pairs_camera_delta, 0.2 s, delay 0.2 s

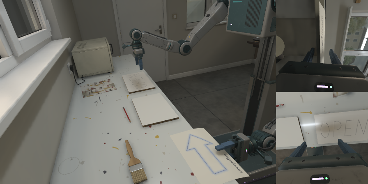R 8 -186 1200, 11 88 46, -22 -42 88, 110. L 326 250 693, -96 22 -15, -15 -91 -38, 52. Camera 565, -11 -88 -45

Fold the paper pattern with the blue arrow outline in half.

R: position x=+0 y=+0 z=+0 | L: position x=-2 y=-4 z=-3 rotation rx=-0.1 ry=-0.2 rz=+0.5
